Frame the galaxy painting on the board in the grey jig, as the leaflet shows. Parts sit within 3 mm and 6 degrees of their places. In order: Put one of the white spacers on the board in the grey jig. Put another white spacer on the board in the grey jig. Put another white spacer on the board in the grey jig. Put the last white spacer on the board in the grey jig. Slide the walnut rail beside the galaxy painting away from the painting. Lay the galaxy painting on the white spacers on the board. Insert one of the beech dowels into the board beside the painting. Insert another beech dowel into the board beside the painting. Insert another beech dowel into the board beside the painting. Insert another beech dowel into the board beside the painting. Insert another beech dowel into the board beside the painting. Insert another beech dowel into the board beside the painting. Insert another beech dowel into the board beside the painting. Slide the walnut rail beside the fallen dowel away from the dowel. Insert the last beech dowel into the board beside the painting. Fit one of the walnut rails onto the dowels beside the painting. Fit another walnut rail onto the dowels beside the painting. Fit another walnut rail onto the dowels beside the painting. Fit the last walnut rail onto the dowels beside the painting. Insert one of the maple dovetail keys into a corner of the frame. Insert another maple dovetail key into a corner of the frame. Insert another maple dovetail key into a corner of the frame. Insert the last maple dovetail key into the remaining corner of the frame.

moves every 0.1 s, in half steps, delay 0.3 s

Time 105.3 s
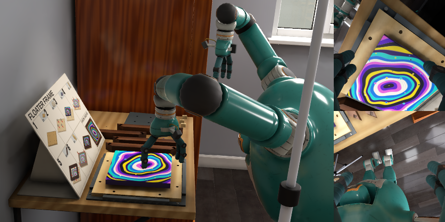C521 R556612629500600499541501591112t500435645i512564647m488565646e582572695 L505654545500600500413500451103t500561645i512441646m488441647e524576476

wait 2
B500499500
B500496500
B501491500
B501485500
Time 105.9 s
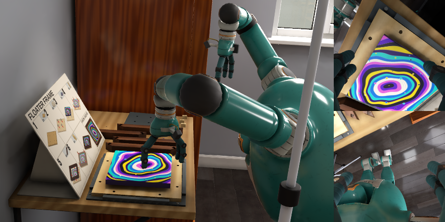C521 R557612630500600500540500592112t500435645i512564647m488565646e583573696 L505654545500600500413500451103t500561645i512441646m488441647e523576476

B501481500
B501477500
B501473500
B501470500
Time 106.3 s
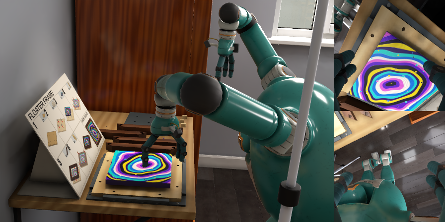C521 R557612633500600500540500592112t500435645i512564647m488565646e584573700 L505654549500600500413500451103t500561645i512441646m488441647e524576480

B501467500
B501465500
B501464500
B502463500
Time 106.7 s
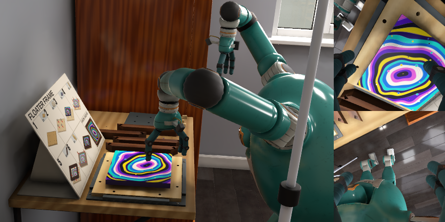C521 R560612644500600500540500592112t500435645i512564647m488565646e586573711 L508654560500600500413500451103t500561645i512441646m488441647e526576491

B502463500
B502463500
B501464499
R500500500 B501466499
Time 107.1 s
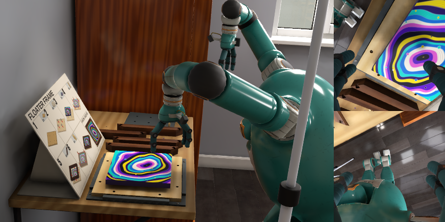C521 R563612660500600500540500592112t500435645i512564647m488565646e589573726 L511654575500600500413500451103t500561645i512441646m488441647e529576506

B501469500
B501471500
B501475500
B501479500
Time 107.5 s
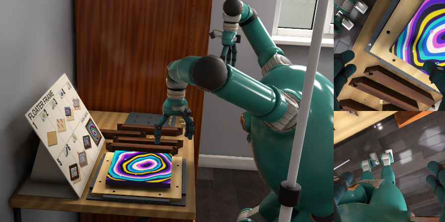C521 R566612675500600500540500592112t500435645i512564647m488565646e592573741 L514654591500600500412500452103t500561645i512441646m488441647e532576521

B501483500
B501487500
B500492500
hold
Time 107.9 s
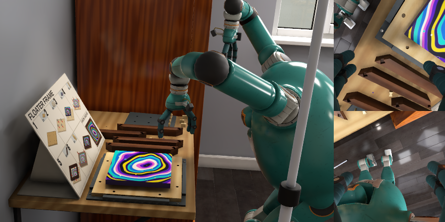C521 R568612687500600500540500592112t500435645i512564647m488565646e594573752 L516654602500600500412500452103t500561645i512441646m488441647e534576532

hold
hold
hold
hold
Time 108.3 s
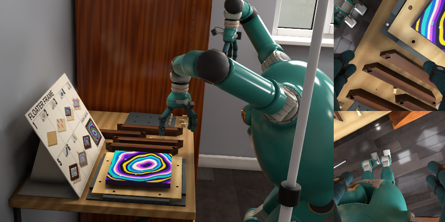C521 R569612690500600500540500592112t500435645i512564647m488565646e595573756 L517654606500600500412500452103t500561645i512441646m488441647e535576536

hold
hold
hold
L498492512500510500500t500491500i500509500m500509500
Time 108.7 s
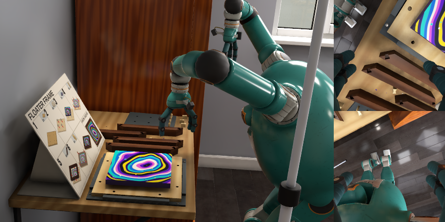C521 R569612690500600500540500592112t500435645i512564647m488565646e595573756 L517654605500600500412500452103t500561645i512441646m488441647e535576536

L494482527500520500500t500487500i500512500m500512500
L492482540500530500500i500512500m500512500
L489484548500538500500t500493500i500512500m500512500
L487488557500546500500t500496500i500512500m500512500
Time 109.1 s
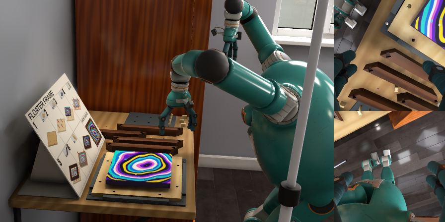C521 R569612690500600500540500592112t500435645i512564647m488565646e595573756 L516653607500600500410500456095t500557645i512444646m488445647e535575537

L486492563500554500500t500496500i500512500m500512500
L488496563500558500500t500494500i500512500m500512500e475500559
L489496558500558500500t500492500i500512500m500512500e480498556
L489498556500558500500t500491500i500512500m500512500
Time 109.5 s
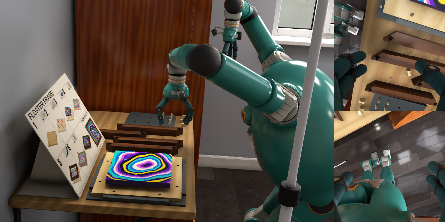C521 R569612690500600500540500592112t500435645i512564647m488565646e595573756 L514649618500600500401500485071t500547645i512459646m488459647e530574546

L488500554502558500500t500488500i500512500m500512500
L488500552502560500500t500488500i500512500m500512500
L490500550500560502500t500488500i500510500m500507500
L490500550500558502500t500489500i500505500m500505500
